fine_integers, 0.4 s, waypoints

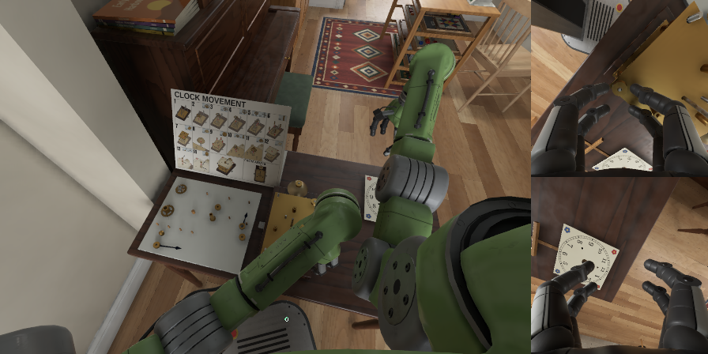R 521 -501 204, 0 0 -100, 100 0 0, 69, tips 18 -43 146, 18 43 147, -18 43 147, -18 -43 147. L 250 -181 114, 0 0 -100, 95 30 0, 28, tips 18 22 146, 18 -22 146, -18 -22 147, -18 21 146. Base. Camera 103 -18 747, 55 -12 -82, -21 -98 0
52055,-50067,20385,-22202,-22205,-22,6938,1804,-4263,14632,1842,4275,14660,-1842,4303,14669,-1842,-4324,14693,25032,-18095,11411,-18594,-25251,-7,2762,1841,2167,14638,1842,-2195,14644,-1843,-2185,14659,-1842,2143,14644,0,0,0

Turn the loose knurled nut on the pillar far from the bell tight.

52049,-50059,20407,-22203,-22203,-24,6948,1800,-4267,14633,1842,4305,14661,-1842,4295,14676,-1842,-4369,14676,26146,-17018,11416,-5082,-30995,-17,2779,1841,2175,14636,1842,-2229,14637,-1842,-2114,14638,-1842,2086,14601,-5,2,2
